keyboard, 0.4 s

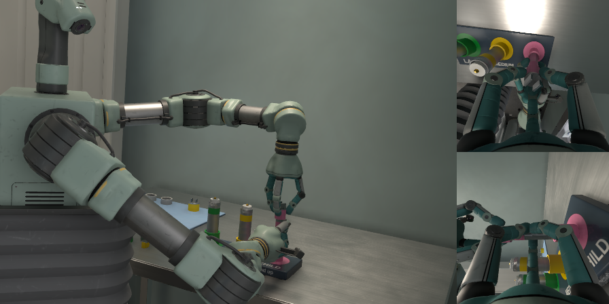R 174 420 1350, 46 0 89, -45 86 23, 12, tips 0 -11 142, 6 -2 140, -21 12 147. L 166 355 1358, 0 100 1, 99 0 15, 24, tips 0 21 146, 17 -11 146, -16 -10 146. Base. Camera 520, 1 16 99, 100 -8 0

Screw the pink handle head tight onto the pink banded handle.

R> x1 L> e47 x15 index -1 0 0 middle 1 1 0
